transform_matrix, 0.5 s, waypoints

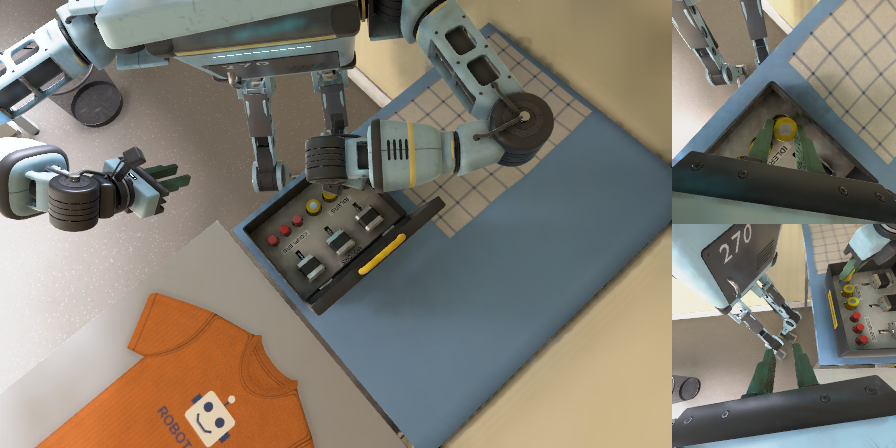R 332 -189 985, -49 49 -72, 70 71 1, 25. L 319 122 873, -27 13 -95, 40 92 1, 28. Base. Camera 751 135 1829, -33 -4 -94, 8 99 -7
right matrix: -0.516 0.704 -0.488 0.332 0.504 0.711 0.491 -0.189 0.692 0.007 -0.722 0.985; gripper: 0.025
left matrix: -0.876 0.397 -0.272 0.319 0.377 0.918 0.127 0.122 0.300 0.009 -0.954 0.873; gripper: 0.028
base: 0.000 0.000 0.000

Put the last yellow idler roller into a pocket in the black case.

right matrix: -0.514 0.707 -0.485 0.332 0.509 0.707 0.492 -0.189 0.691 0.006 -0.723 0.985
left matrix: -0.877 0.397 -0.272 0.318 0.376 0.918 0.126 0.118 0.299 0.008 -0.954 0.863; gripper: 0.000
base: 0.000 0.001 0.000
